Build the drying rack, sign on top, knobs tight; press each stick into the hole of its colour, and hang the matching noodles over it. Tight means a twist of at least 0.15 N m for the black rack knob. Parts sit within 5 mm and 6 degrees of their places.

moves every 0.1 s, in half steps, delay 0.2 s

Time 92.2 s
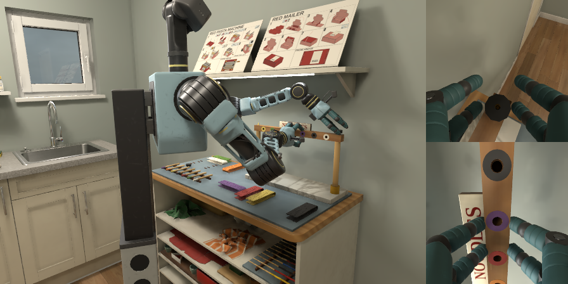C512 R594556560570499571501600500020t519482631i519519631m481519631r481482631e536559447 L627546530574567487483500401041t519529631i519472631m481471631r481529631e521529569

L500494500502396495500t500499500i500500501m500501500r500499500
L496494502503434496500i500501500
L495496503502466499500i500501500
L495500503
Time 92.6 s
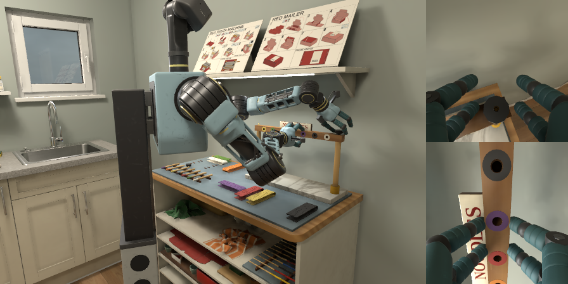C512 R594556560570499571501600501020t519482631i519519631m481519631r481482631e536559447 L628545531568564534545500411043t519529631i519471631m481470631r481529631e528525554

hold
hold
L498500501500502500500t500496500i500504500m500504500r500497500
L498500501500504500500t500493500i500506500m500506500r500494500
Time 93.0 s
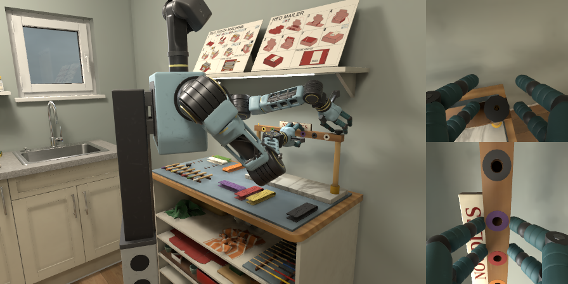C512 R594556560570499571501600501020t519482631i519519631m481519631r481482631e536559447 L627545531566564538550500413042t519529631i519471631m481471631r481529631e528525552

Lt500490498i500514497m500514497r500486497
L498500501500506500500t500496500i500504500m500504500r500496500
L500500500500518500500t500495500i500504500m500504500r500496500
L500500500500536500500t500498500i500503500m500504500r500495500
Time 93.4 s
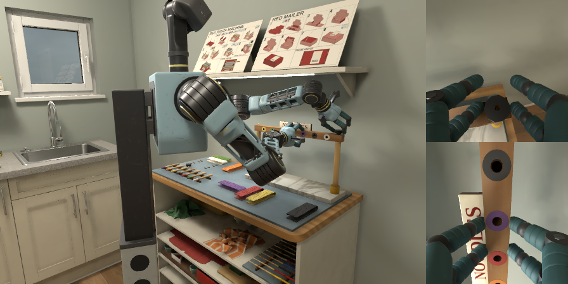C512 R594556560570499571501600501020t519482631i519519631m481519631r481482631e536559447 L627545531567564536548500412024t519521630i519480630m481478630r481523630e528525553

L500502500501566502500t500485494i500523491m500524491r500475491e470518575
L498502501501596502500t500475487i500537478m500539478r500461478
L497502499501618502500t500477487i500535477m500540475r500460475
L496502502498628501500t500490495i500516490m500534482r500466481
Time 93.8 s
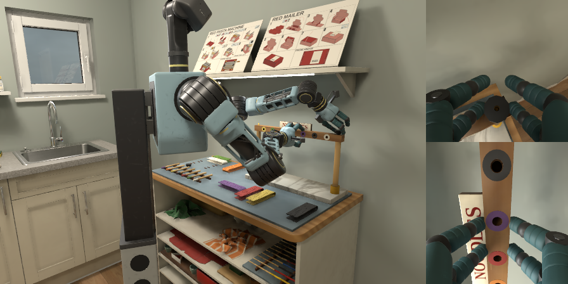C512 R594556560570499571501600501020t519482631i519519631m481519631r481482631e536559447 L628545530575565512516501401000t519508626i519496625m481480630r481520631e524528563

L498500501497628499500t500497499i500506497m500526488r500473488
L501498502496622497500t500503501i500498501m500517493r500483493
L502498499496602497500t500509503i500489504m500507498r500492497
L500498496496574497500t500512504i500484505m500502499r500497499
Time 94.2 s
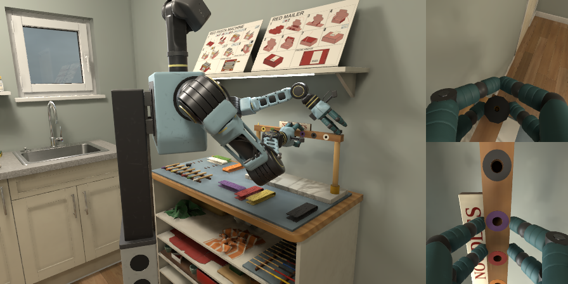C512 R594556560570499571501600501020t519482631i519519631m481519631r481482631e536559447 L627545529562566458444501417000t519509626i519497624m481481630r481521631e521527570

L497498495497518499500t500512503i500484505m500499500r500499499
L496498497499466498500t500512503i500484504m500495501r500503500
L494502501502420499500t500511502i500486503m500492501r500506501
L494502501500390500500t500508501m500492501r500506501e471538537
